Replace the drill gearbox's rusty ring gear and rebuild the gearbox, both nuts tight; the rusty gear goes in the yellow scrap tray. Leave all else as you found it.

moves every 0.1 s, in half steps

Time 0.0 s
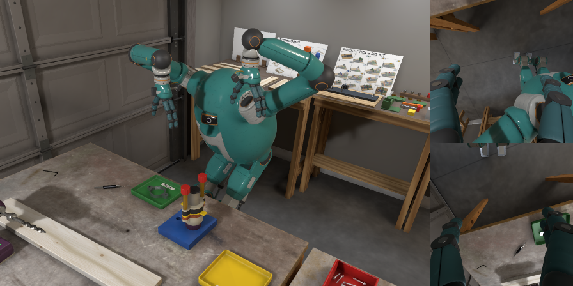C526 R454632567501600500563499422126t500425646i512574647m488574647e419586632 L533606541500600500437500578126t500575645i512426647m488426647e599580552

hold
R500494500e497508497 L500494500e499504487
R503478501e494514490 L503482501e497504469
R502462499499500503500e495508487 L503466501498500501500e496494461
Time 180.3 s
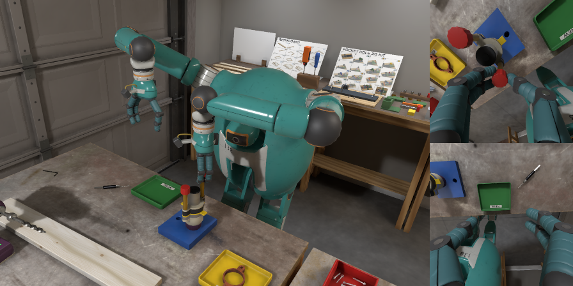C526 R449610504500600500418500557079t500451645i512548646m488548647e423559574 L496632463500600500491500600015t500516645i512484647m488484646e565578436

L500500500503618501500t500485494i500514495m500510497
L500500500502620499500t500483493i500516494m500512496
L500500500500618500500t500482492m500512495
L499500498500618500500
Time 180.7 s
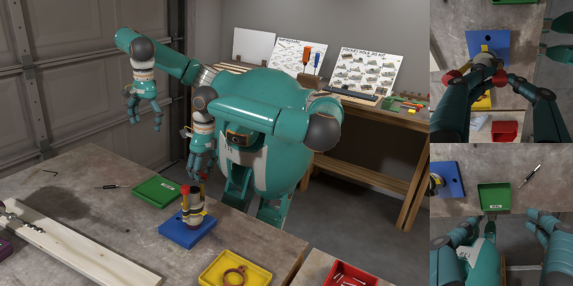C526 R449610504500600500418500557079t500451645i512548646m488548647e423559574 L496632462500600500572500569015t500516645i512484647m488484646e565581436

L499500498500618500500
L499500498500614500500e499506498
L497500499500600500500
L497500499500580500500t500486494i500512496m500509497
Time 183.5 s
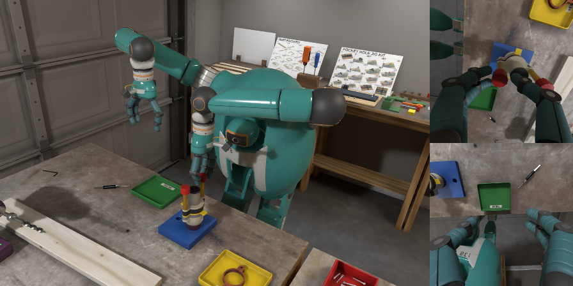C526 R449610504501600500418501557079t500451645i512548646m488548647e423559574 L495632461500600500468500405030t500524646i512477647m488477647e567566439

L503500501502384499500
L502500499499382498500
L503500501499380498500
L501500502500386500500t500495500i500505500m500504500e501472513
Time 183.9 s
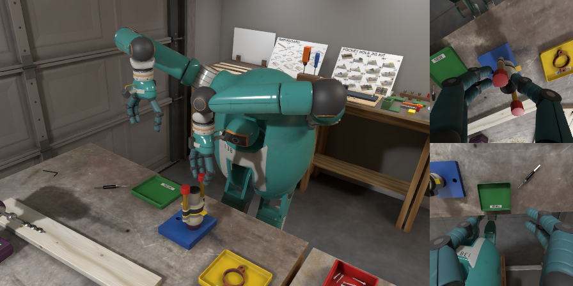C526 R449610504501600500418501557079t500451645i512548646m488548647e423559574 L496632462500600500553500415030t500524646i512477647m488477647e567562441

L501500502500402500500m500505500
L500498500500422500500t500495500i500506500m500505500
L500500500500456500500t500495500i500506500m500505500
L502500499500486500500t500498499i500502499m500501499
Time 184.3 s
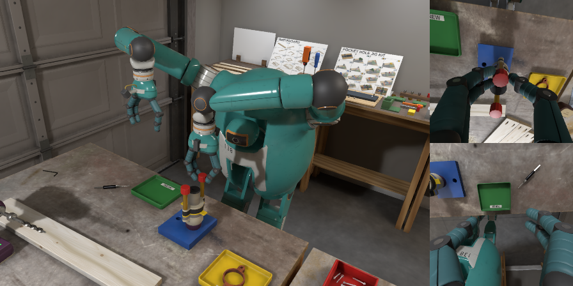C526 R449610504501600500418501557079t500451645i512548646m488548647e423559574 L496632462500600500586500449019t500519646i512483647m488483647e567558443

Lt500492497i500505498m500505498
Lt500486494i500511496m500510496
Lt500478490i500517493m500516494
L498500501500506500500t500473485i500522490m500521491
L498498501500518500500t500472484i500523489m500521490
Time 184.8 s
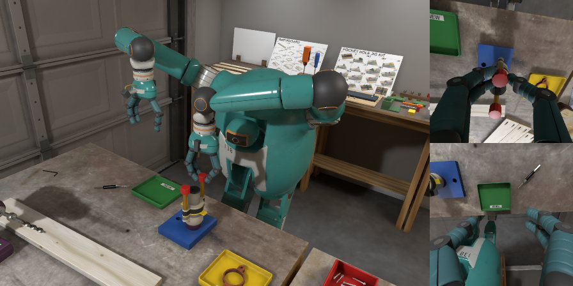C526 R449610504501600500418501557079t500451645i512548646m488548647e423559574 L496632462500600500585500448014t500516645i512484646m488485646e567558443

L498498501500556500500t500471484i500524489m500522490
L497498499500596500500t500468481i500527487m500525488
L497498499500614500500
L498498501500616500500
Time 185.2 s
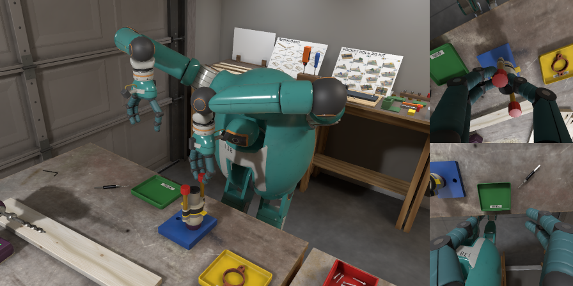C526 R449610504500600500418501557079t500451645i512548646m488548647e423559574 L496632461500600500540500408013t500516644i512484646m488485645e567562441

L498498501500618500500t500471484i500524489m500522490
L498498501501618502500e499518494
L498498501501616502500t500470482i500526488m500523489
L497498502500618500500
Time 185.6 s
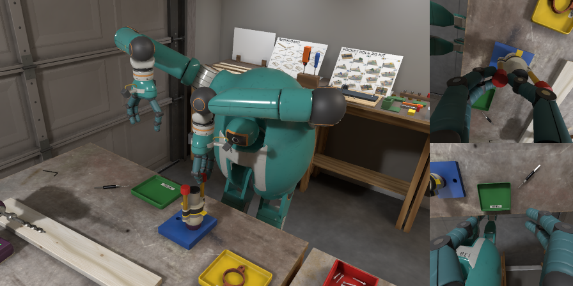C526 R449609504500600500418501557079t500451645i512548646m488548647e423559574 L495632462500600501454500411014t500516644i512484646m488485646e567567439

L497498502500618500500t500471484i500524489m500522490
L498498501500618500500t500468481i500527487m500525488
L499498503501618502500t500465478i500531484m500528486
L499498503501618502500e500512496
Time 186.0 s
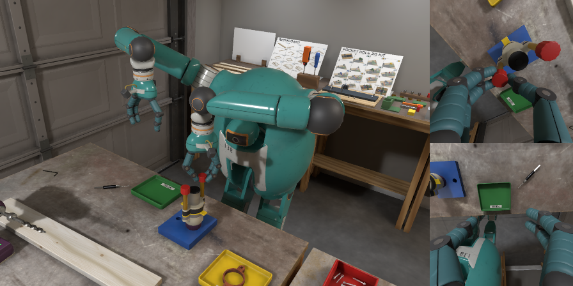C526 R449610504501600500418501557079t500451645i512548646m488548647e423559574 L495632462500600501402501480013t500515644i512484646m488485646e566572438

L499498503501618502500t500468481i500527486m500525488
L499498503498618501500t500472485i500525489m500522490
L500498500498618501500t500470483i500526488m500524489
L500498500501618502500t500467479i500529485m500527487
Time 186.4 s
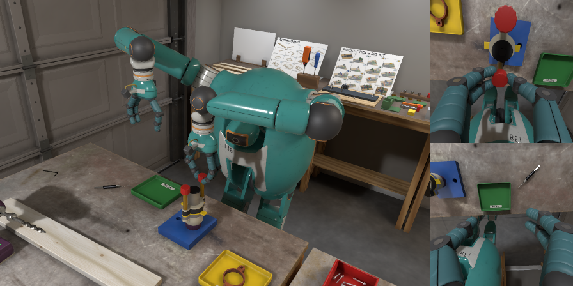C526 R449610504500600500418501557079t500451645i512548646m488548647e423559574 L495632462500600500423500563013t500515644i512484646m488485646e566575437

L500498500502618499500t500463475i500532482m500530484
L500498500500612500500t500462474i500533481m500531483e499510498
L498498501501586502500
L497498499501558502500
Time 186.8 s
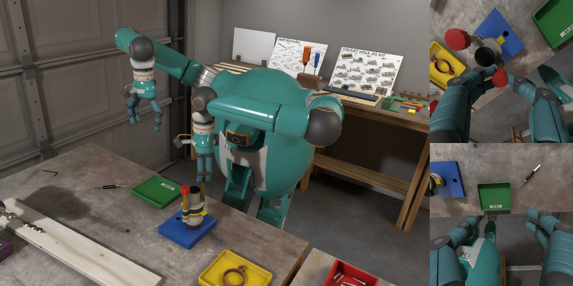C526 R449610504500600500418501557079t500451645i512548646m488548647e423559574 L496632463500600500490500599013t500515644i512485646m488485645e566578436

L497498499500564500500
L497498499500584500500
L497498499501594502500
L497498499501590502500
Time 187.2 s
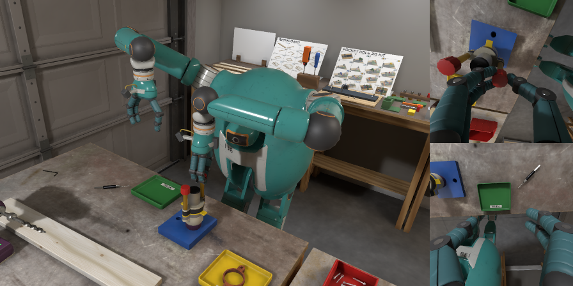C526 R449610504500600500418500557079t500451645i512548646m488548647e423559574 L496632462500600500546500589013t500515644i512485646m488486645e566581436

L497498499502570499500
L497498499500548500500e498498501
L497498502500524500500
hold
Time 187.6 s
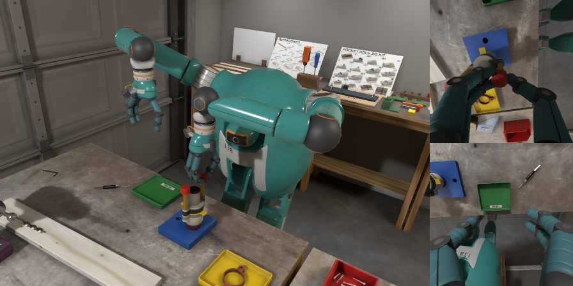C526 R449610504500600500418500557079t500451645i512548646m488548647e423559574 L496632462500600500576500565013t500515644i512485646m488486645e566582435

hold
Lt500470482i500526488m500524489
Lt500489496i500509497m500508497
Lt500501500i500499500m500499500
L497498502t500502500i500498500m500498500
Lt500502500i500497500m500497500
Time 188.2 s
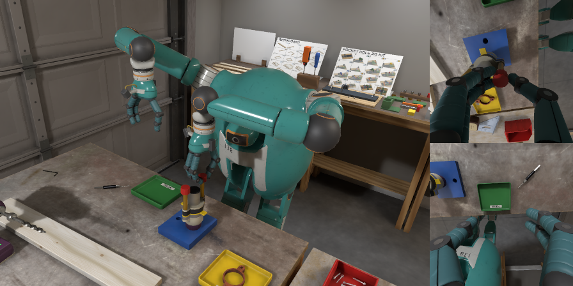C526 R449610504500600500418501557079t500451645i512548646m488548647e423559574 L496632462500600500576500565019t500519645i512483646m488483646e565582436

L498498501t500502500i500496500m500497500
L500490500t500507500i500492500m500491500
L502478499500498500500t500506500i500496500m500494500
L505460497500486500500t500512500i500489500m500488500
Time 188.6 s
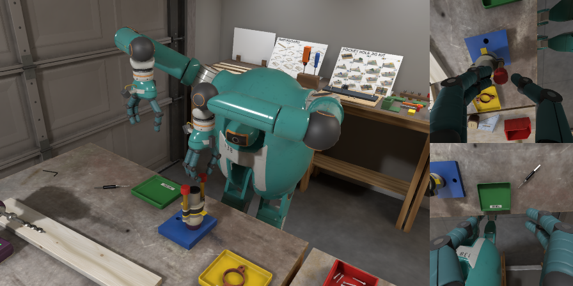C526 R449610504501600500418501557079t500451645i512548646m488548647e423559574 L496630462500600500576500565030t500524645i512477646m488477646e565580436

L511448496500470500500t500517500i500483500m500483500
L529452486500452500500t500522500i500477500m500477500
L551464476500438500500i500482500
L568472466500426500500m500490500
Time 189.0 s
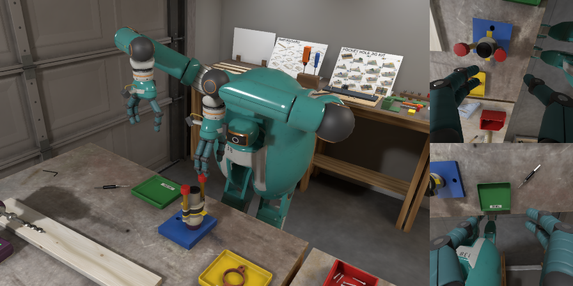C526 R449610504501600500418501557079t500451645i512548646m488548647e423559574 L502620459500600500550500587072t500546645i512456647m488456646e572575435

L576480464500418500500
L576482464502412499500e585476496
L576482464501410497500
L576482464499410498500
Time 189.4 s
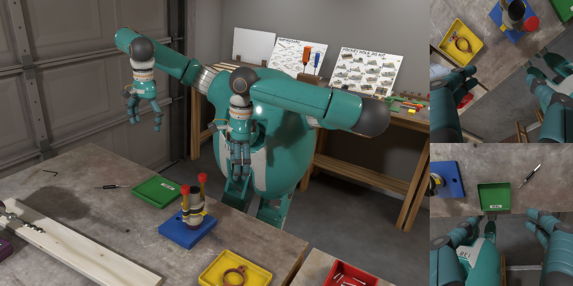C526 R449610504501600500418501557079t500451645i512548646m488548647e423559574 L521615450500600500479500598079t500549645i512452646m488452646e591570434

L575482462500412500500
L573482463500420500500
L567484469501428497500
L549488477501440497500
